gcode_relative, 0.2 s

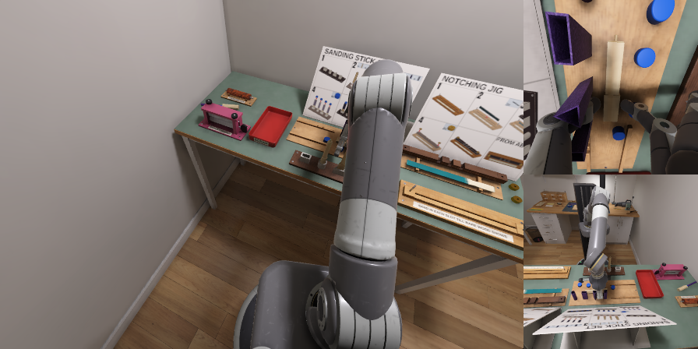R 727 -115 28, -3 8 -100, -96 28 5, 34, tips 0 -30 176, 30 125 157, 0 27 178, -30 125 157. Base. Camera 12 166 715, 57 8 -82, 13 -99 0

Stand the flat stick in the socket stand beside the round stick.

G91 G1 X0.1 Y-0.6 Z-5.0 A0.0 B0.0 C0.0 S17.2
M100 (thumb) 0.0 11.1 0.7
M100 (middle) 0.0 -11.4 -0.1
